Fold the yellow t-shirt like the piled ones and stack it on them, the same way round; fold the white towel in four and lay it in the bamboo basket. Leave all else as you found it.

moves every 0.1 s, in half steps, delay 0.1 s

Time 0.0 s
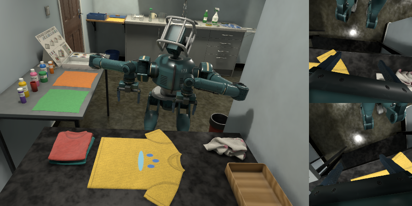C532 R471669513500600500600500490110e413625560 L556675501500600501600500491110e630631499

hold
R485492487
R460480468
R443472456
R438470453
R440468452
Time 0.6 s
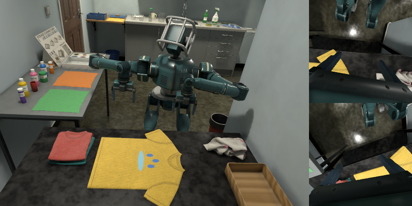C532 R462664507500600501600500490110e413625561 L556675501500600501600500491110e630631499

R440468452
R440470452
R440470452
R440470452498500500500
R438470453e510482481
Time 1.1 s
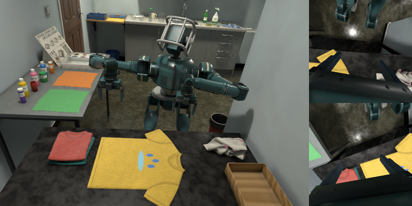C532 R446656494500600501600500490110e414624558 L556675501500600501600500491110e630631499

R438470453
R440468452
R440470452498498502500
R439470450
R447472457
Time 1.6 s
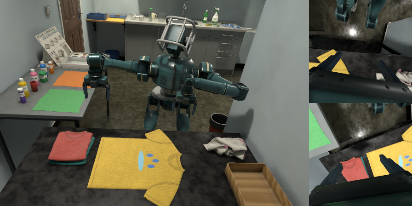C532 R430648482500600500600500491110e417620552 L556675501500600501600500491110e630631499

R458478467
R465482473
R472484476e515512466
R482490484498502500500e508524473
hold
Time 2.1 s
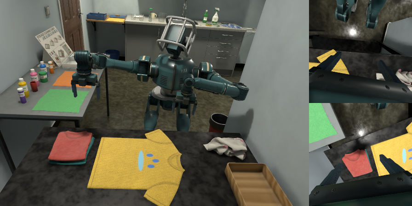C532 R420643474500600500600500491110e422618544 L556675501500600501600500491110e630631499

hold
hold
hold
hold
B501499500
B502496501
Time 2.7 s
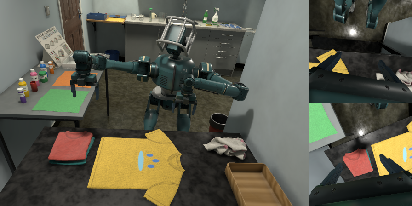C532 R420643474500600500600500490110e422620542 L556675501500600501600500491110e630631499

B506491503
B509485505
B513479506
B516475508
B519471509
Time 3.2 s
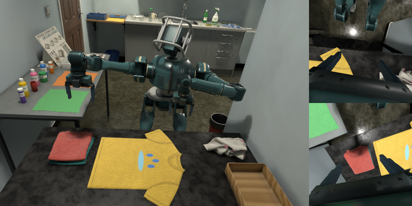C532 R414643469500600499600500492110e417620538 L550675497500600501600500492110e625631497

B521468510
B522465511
B523464512
B524463512
B524463511
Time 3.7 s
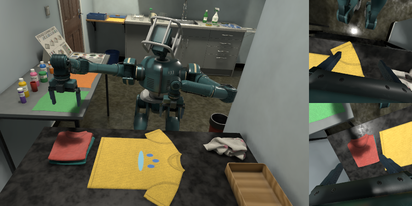C532 R399643452500600500600500496110e397620520 L533675486500600501600500497110e607631489

B523464511
B521466511
B520468510
B518472509
B516476508
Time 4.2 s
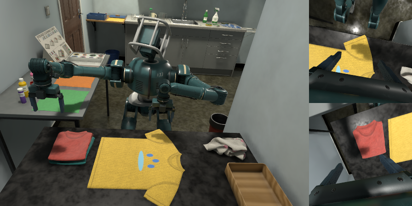C532 R385643436500600500600500500110e382620505 L518675476500600501600500501110e593631482

B512481506
B509486504
B505491503
hold
hold
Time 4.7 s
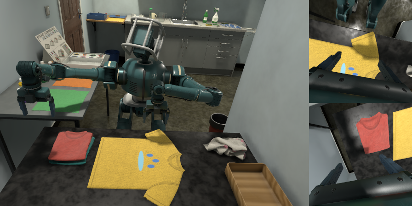C532 R381643430500600500600500502110e376620498 L513675472500600501600500502110e587631479

hold
R500494500 L500494500
R500482500e500482500 L500480500e500482500
R500464500e500464500 L500464500e500464500
R500450500e502452500 L500452500e500452500
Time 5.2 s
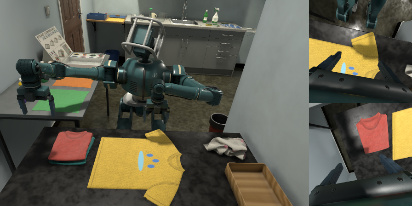C532 R381640431500600500600500502110e376619499 L513672472500600501600500502110e587630479

R500450500e503454497 L500452500e500454500
R500454500e502458498 L500454500e500458500
R500462500e498460500 L500462500e500460500
R500476500e495468503 L500476500e500468500
hold
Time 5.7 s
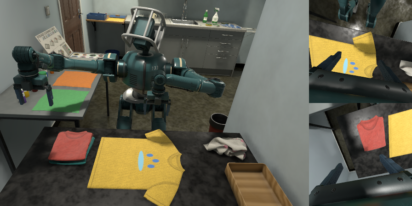C532 R381628431500600500600500502110e376607498 L513660472500600501600500502110e587618479

hold
hold
hold
hold
R520518508500514500494e491502512 L508508492500486500494
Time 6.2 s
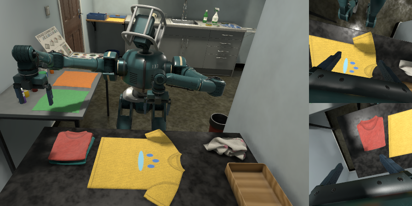C532 R381628431500600500600500502110e376605499 L513660472500600501600500502110e587616479

R542538513500528500488e484506520 L519516485500472500488
R553546517500534500500 L525520484500466500500
R553544517502534498493 L525520484500464500493
R551546517502534498500 L523518483500464500500
R549546518500536498494 L525518482500466500494
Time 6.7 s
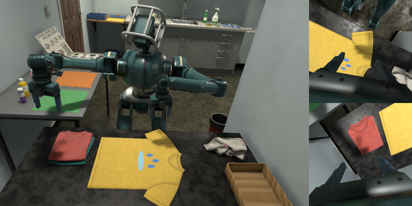C532 R392638434500600500597500477091e373607502 L518664469500600501596500528091e591618481

R551544517500536500500 L525520482500466500500
R551544517502534498494 L523520483500466500494
R551544517502534498500 L523520483498466500500
R549546518500534498494 L525518482498466500494
R551544517500534500500 L525518484500466500500
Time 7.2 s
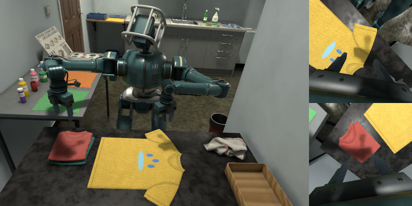C532 R405650438500600500585500447075e371611503 L525670464500600500583500556075e596621484

R551544515502534500494 L523520483500464500494
R551544515502534500500 L523520483500464500500
R551546517500536498493 L525520484500466500493
R551546517500536498500e506504490 L525518482500466500500
R549544518500534500494 L523518483500466500494
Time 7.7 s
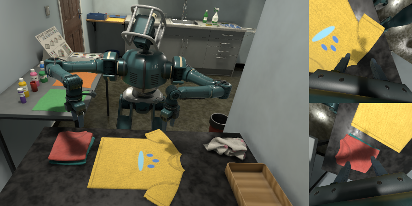C532 R420663443500600500562500421060e372615500 L532675459500600500558500581060e601624488

R551542515500534500500 L523520483500466500500
R551544517500534500494 L523520484498466500494
R551546517502536498500 L525518482498466500500
R551546517502534498494 L523518484500466500494
R549544516500534500500 L523520483500466500500e508504508
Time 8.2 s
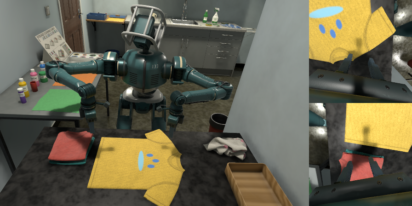C532 R432674447500600500537500407044e375616496 L537680455500600500533500594044e604626490

R547544516500534500500 L523522483500466500500e510502510
R531544511500526500500 L514526491500474500500
R513544505500516500500 L505534497500484500500
R504544501500512498500 L500538498500488500500
R505544503500512498500 L500538500500488500500
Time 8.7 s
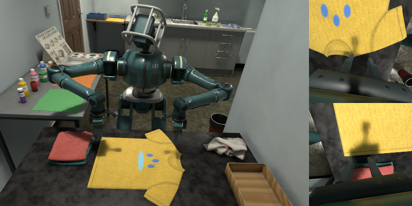C532 R441686449500600500515500401042e379621491 L541688452500600500509500600042e605629492

R505544503500512500500 L500538500500488500500
R505542503500512500500 L500538500500490500500
R504542501500512500500 L500538500500490500500
R504540501500512500500 L498536500500490500500
R504526501 L500522500498492500500
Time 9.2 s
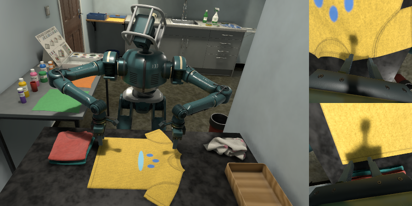C532 R442697450500600500505500400042e380625490 L541697453500600500500500600042e605633492

L500508500
R500500500
hold
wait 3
L500500498
R500498498
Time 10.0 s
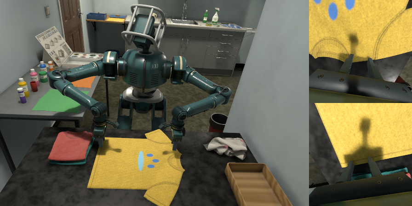C532 R442699450500600500503500400042e381626489 L541699452500600500497500600042e605634492

hold
R500500500
hold
R500504500 L500502500
R499510496 L500508500
R499514494 L500514500
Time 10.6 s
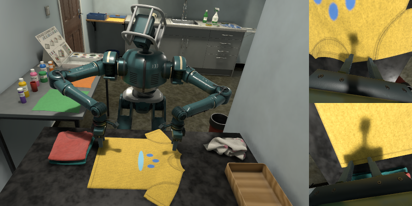C532 R442700450500600500503500400042e381627489 L541700452500600500497500600042e604634492

R499516496 L500516500
R499512496 L500512500
hold
L500502500
hold
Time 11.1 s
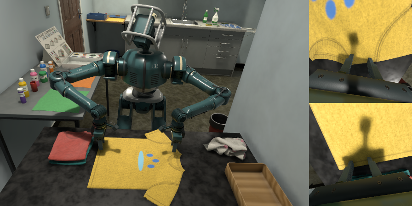C532 R442702449500600500503500400042e381628489 L541702452500600500497500600042e604635492

hold
R500504500 L500502500
R500506500e502492498 L500504500
Re502492498 L500504500
hold
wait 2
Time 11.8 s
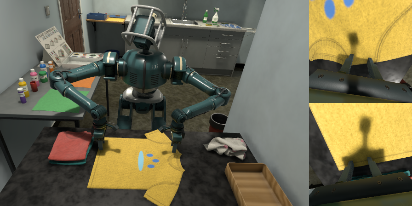C532 R442703449500600500503500400042e382627488 L541703452500600500497500600042e604636492

hold
hold
R500502500
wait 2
R500504500 L500504500
R500506500
R500506500 L500504500
hold
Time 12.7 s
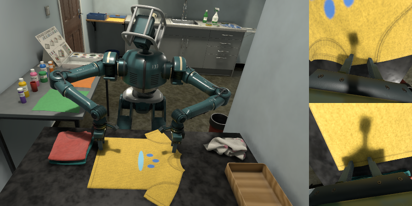C532 R442703449500600500503500400042e382627488 L541703452500600500497500600042e604636492

hold
hold
L500504500
L500506500
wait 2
R500506500500500500490 L500506500502500500490
R500506500500500500490 L500506500502500500490
R500506500500500500490
hold
R498506500500500500494 L500504500500500500494
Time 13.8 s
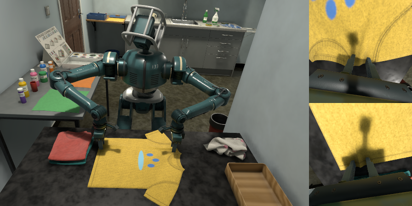C532 R442703449500600500503500400032e382627488 L541704452500600500498500600032e604636492

hold
hold
hold
R500506500500500500492 L500506500500500498492
hold
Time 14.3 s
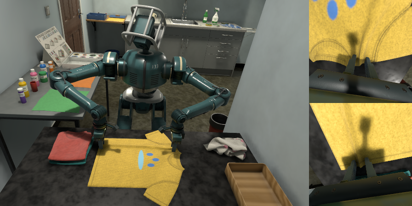C532 R442703449500600500503500400022e382627488 L541704452500600500498500600022e604636492

hold
hold
R498506500502500500493 L502506500500500500492
Le500496500
hold
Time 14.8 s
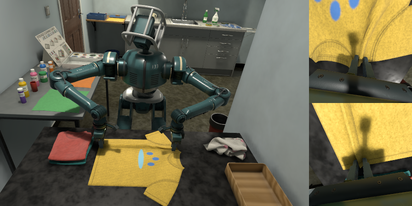C532 R442703449500600500503500400012e382627488 L541704452500600499498501600011e604636492

hold
hold
R500506500500500500494 L500506500502500500494
R498506500500500500494 L500506500502500500494
hold
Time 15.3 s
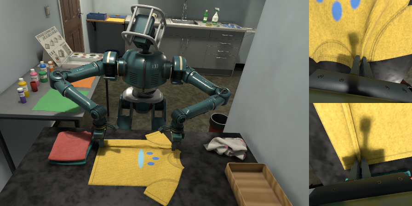C532 R442703449500600500503500400005e382627488 L540704452500600500498500600004e604636491

hold
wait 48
R498498498 L502496500
R497488497 L503488497
R499482494 L503480495
R501476494 L503476493
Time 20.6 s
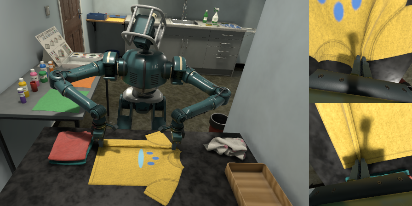C532 R442702448500600500503500400005e381626489 L541702452500600500498500600004e604635491

R499470486 L501470485
R499462478 L501462477
R500458473 L501458475
R500458473 L502458475
R500460473 L502458473
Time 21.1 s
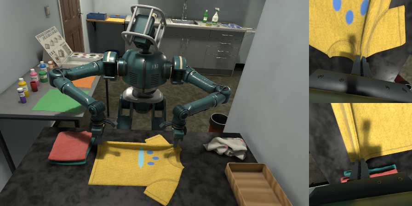C532 R442692444500600500503500400005e382623488 L541693447500600500498500600004e603632490

R500460473 L502460473
R500460471 L500460473
R500458473 L500460473
R502460471 L502460471
R501462469 L503462469
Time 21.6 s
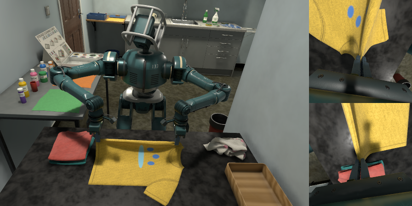C532 R442680436501600500503500400005e385618485 L541681439500600500498500600004e600626487

R501462467498500502500 L501462467
R501462467 L501462467
R500462465 L501462467
R500462465 L501462469
R501464467 L501462469
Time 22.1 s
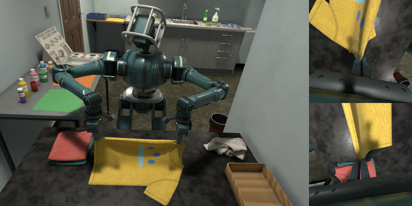C532 R442670427500600500503500400005e390615482 L542671430500600501498499600004e595622483

R501462467 L503462467
R501462467 L503462467
R501464469 L501464469
R502478481 L500478482
L501492494
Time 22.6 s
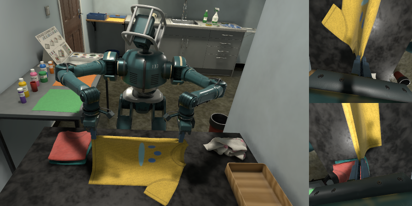C532 R442662420500600500503500400005e395612479 L542662423500600501498499600004e590618480

hold
L500500500
hold
hold
hold
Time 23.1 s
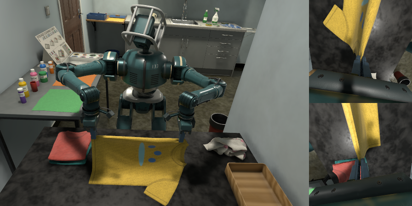C532 R442662419500600500503500400005e396611478 L542662423500600500498500600004e589618480

hold
hold
hold
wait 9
R498508511498500498500 L500508510496500501500
R499516521494500499500 L499516521494500499500
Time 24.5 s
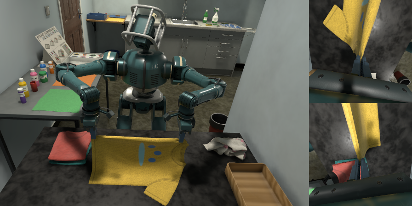C532 R442662419500600500503500400005e395612479 L542662423500600500498500600004e590618480

R498520527492500500500 L500520527492500500500
R498520527492500500500 L500520527492500500500e529502520
R498522527492500500500 L502522526492500500500
R500522527492500500500 L500520527492500500500
R500524527492500500500e477504517 L498524527492500500500
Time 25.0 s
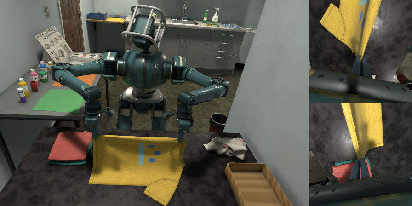C532 R442667426500600492503492400005e388614484 L542667430500600492498508600004e598620485

R499528525490500500500e476502520 L499528525489500498500
R498528527489500498500 L500530527489500498500
R498528527489500498500 L500530527488500501500
R498530527487500499500 L499530525488500501500
R500532527488500501500 L499530525487500499500
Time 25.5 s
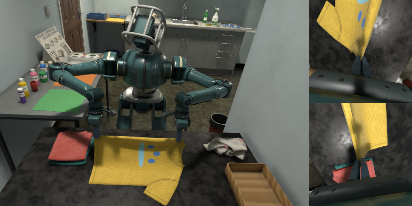C532 R442673432501599484502484401005e383615488 L542674436500599483498517599004e602623489

R500530527488500501500 L499530525487500499500
R500528527489500498500 L500530527490500500500
R498530527489500498500 L500530527490500500500
R498530525487500499500 L498530527487500499500
R499528525488500501500 L500530527487500499500
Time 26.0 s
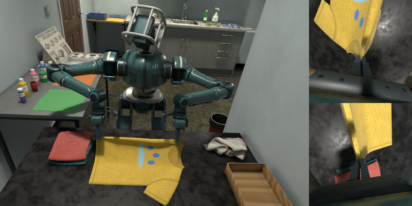C532 R442681439501596473502473404004e377619493 L541682443500596473498527596004e607627494

R500528527488500501500 L499528525488500501500
R500530527490500500500 L499530525488500501500
R498530527489500498500 L500530527487500499500
R498530525487500499500 L500530527489500498500
R498530527487500499500 L500528527490498500500
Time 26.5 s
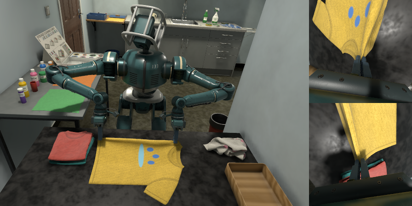C532 R441689446501593462503462407004e374623497 L541690450501592462498538592004e611631498

R500528527488500501500 L499530525488498501500
R500528527490500500500 L499528525487500499500
R499522521492500500500 L501522520489500498500
R499516515492500500500 L500514516494500499500
R501512512494500499500 L499512515494500499500
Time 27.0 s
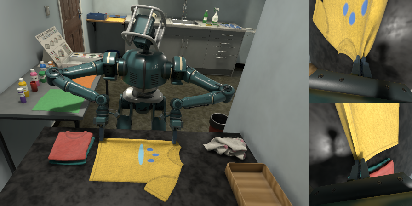C532 R441697453501588452503452412004e371629501 L541697457501588452498548588004e612636502

R501512512494502499500 L499512513494500499500
R501510512494500499500 L499512513494500499500
R501510512494500499500 L498512511494500499500
R500508508 L499508506
hold
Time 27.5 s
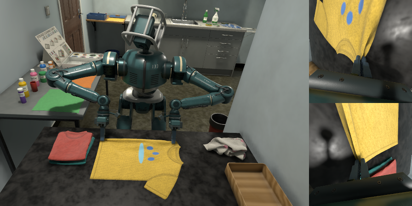C532 R441699456502585448502447415004e371631502 L541700460502585447498553585004e613639502

hold
hold
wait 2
R500500500500500500514 L500500500500500500514
hold
hold
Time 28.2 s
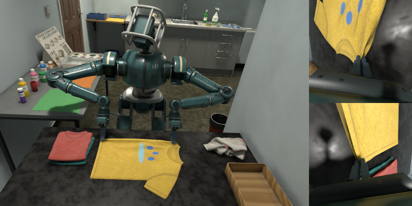C532 R441700456501585447502447415014e371631502 L541700460501585447498553585011e613639503

hold
R499496504e500492500 L501496504
R498490511 L500490510502500500500
R500484516502500502500 L500486516504500501500
R500484518504500501500 L500484516
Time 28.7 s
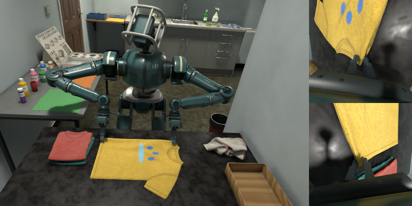C532 R441699458501585447502447415018e370630503 L541699461502585448498552585018e613638503

R500482516 L500484518502500500503
R500484516504500499500 L500484518504500499500
R499480506510500500509 L499480506510500500508
R499470488521500501500 L501470487520500499500
R501464475529500502515 L501462475529500502507e489460480
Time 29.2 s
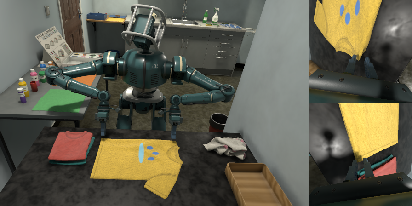C532 R441694461501587451502451413020e369628504 L541695465501587451498549587027e614636503

R502460471531500503500 L500458471531500501500
R502460471531500503507 L500458471531500501508
R502458473531500501500 L500458473533500501500
R504464462527500500500e524474470 L500464463529500502500
R503474442520500499500e531478464 L499474443521500501500
